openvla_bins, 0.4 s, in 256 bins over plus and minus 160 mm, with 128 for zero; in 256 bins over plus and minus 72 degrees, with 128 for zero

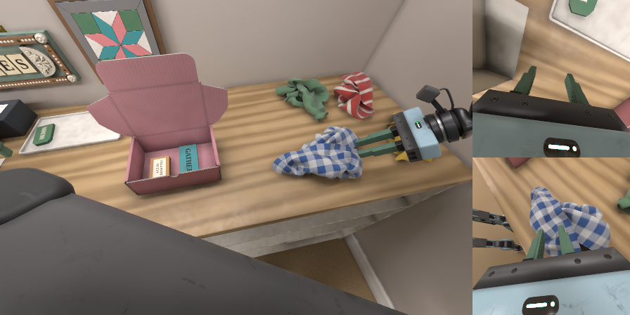R 322 -25 458, -69 27 67, 23 -79 57, 27. L -624 -4 455, 0 60 80, 92 -31 23, 58. Base. Head 18 54. Camera 464, 0 -58 -81

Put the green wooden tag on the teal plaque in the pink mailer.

128 128 128 128 128 128 62 114 75 183 129 126 125 134 128 128 128 128 128
